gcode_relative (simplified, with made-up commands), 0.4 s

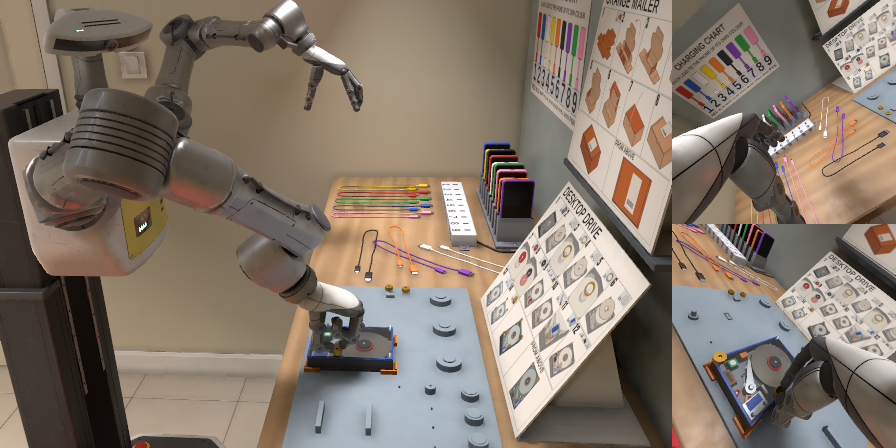R 512 -217 53, 2 1 -100, 92 40 2, 1, tips 18 38 123, 19 62 124, 7 49 68, -11 46 60. L 451 419 336, 0 0 -100, -100 0 0, 104, tips 9 10 133, 25 -112 135, 6 -113 135, -11 -113 131. Base. Camera 605 -1133 662, -9 92 -38, 100 9 -2

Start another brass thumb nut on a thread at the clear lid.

T1 G91 G1 X0.5 Y-0.6 Z0.1 A0.1 B-0.8 C-48.9 S0.0
T2 G91 G1 X-0.3 Y0.2 Z0.1
